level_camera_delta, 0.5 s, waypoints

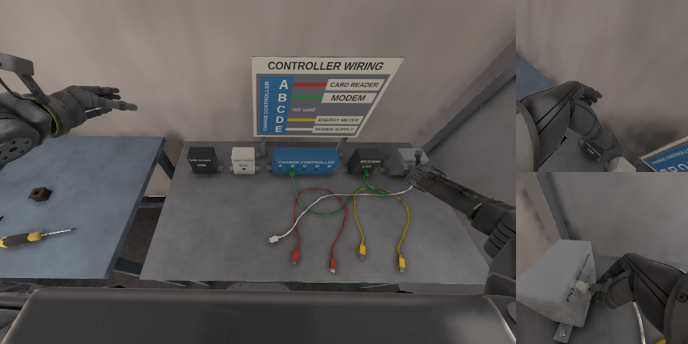R 612 615 426, 2 75 66, 98 11 -14, 3, tips 9 29 103, 13 51 106, 5 38 53, -9 36 47, -18 35 42. L -287 231 349, 65 45 61, 72 -11 -68, 81, tips 13 10 103, 18 -89 104, 3 -89 105, -11 -90 102, -24 -88 86. Base. Camera 664, 0 82 57, 100 0 0

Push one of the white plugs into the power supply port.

R498501505500499500497t509520492i504477489m500500500r500500500l501499501 L500501502500500500500 B500500500
